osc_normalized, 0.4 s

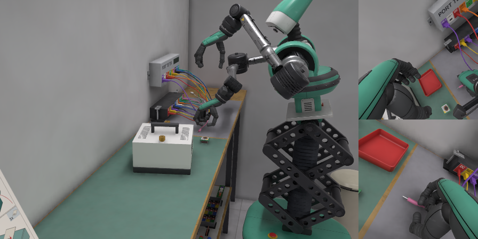R 408 249 17, 0 19 -98, 100 1 0, 7, tips 17 32 106, 18 63 108, 6 44 74, -10 40 66, -21 39 60. L 373 332 308, 0 0 -100, -100 0 0, 61, tips 15 -9 125, 21 -85 126, 4 -85 125, -12 -86 122, -27 -87 110. Base. Camera 54 1741 538, 29 -91 -30, -95 -31 1

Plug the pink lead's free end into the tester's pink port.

[0.114, -0.044, -0.093, -0.039, 0.003, 0.006, 0.92, -0.005, 0.013, -0.007, 0.000, -0.019, -0.009, 0.000, 0.000, 0.000, 0.000, 0.000, 0.000, 0.004, 0.000, -0.007, 0.000, 0.000, 0.000, 0.000, 0.000, 0.000, -0.27, 0.000, 0.000, 0.000, 0.000, 0.000, 0.000, 0.000, 0.000, 0.000, 0.000, 0.000, 0.000, 0.000, 0.000, 0.000, 0.000, 0.000, 0.000]
